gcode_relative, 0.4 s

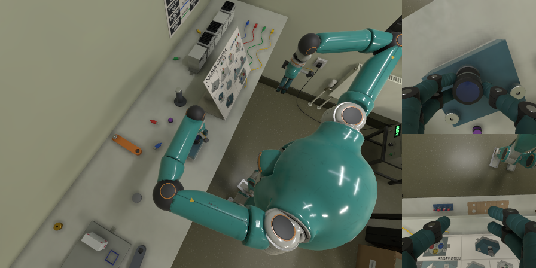R 300 -355 241, -1 0 -100, -25 97 1, 49, tips 0 -34 145, 12 33 147, -12 32 147. L 473 87 120, 0 0 -100, 27 96 0, 30, tips 0 24 145, 12 -24 146, -12 -23 147. Base. Camera 250 337 969, 24 -31 -92, -77 -64 2

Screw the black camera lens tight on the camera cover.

T1 G91 G1 X0.0 Y0.0 Z0.0 A0.0 B0.0 C0.0 S49.7
T2 G91 G1 X0.8 Y-0.5 Z-1.0 A-0.4 B0.4 C-51.3 S15.3
